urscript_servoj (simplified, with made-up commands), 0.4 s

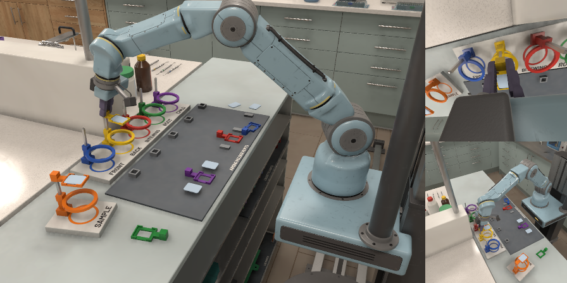R joints -21 41 -9 70 -15 63 -2, 700 174 1032, 27 1 -96, -1 -100 -1, 15. Torso joints 503. Camera 20 972 1529, 34 -79 -51, -92 -39 -2
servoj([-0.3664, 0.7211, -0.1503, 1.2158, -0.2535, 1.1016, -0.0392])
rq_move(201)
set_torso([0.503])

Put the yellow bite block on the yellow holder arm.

rq_move(162)
